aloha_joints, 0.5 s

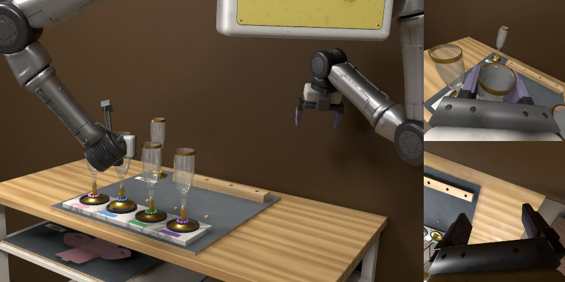R joints -3 15 -23 129 5 -105 37, 359 -166 1115, 29 0 -96, -14 -99 -5, 94. L joints 29 67 -110 108 -79 -76 141, 309 363 1061, 98 -14 -12, -14 -99 1, 48. Torso joints 731. Base. Camera -977 247 1379, 97 -9 -23, -8 -100 3
[0.510, 1.173, -1.926, 1.885, -1.380, -1.334, 2.463, 0.51, -0.044, 0.255, -0.409, 2.257, 0.090, -1.839, 0.645, 1.00, 0.731, 0.000, 0.000, 0.000]

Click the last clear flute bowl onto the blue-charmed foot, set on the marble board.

[0.503, 1.163, -1.925, 1.869, -1.380, -1.338, 2.469, 0.42, -0.044, 0.255, -0.409, 2.257, 0.090, -1.838, 0.645, 1.00, 0.731, 0.000, 0.000, 0.000]
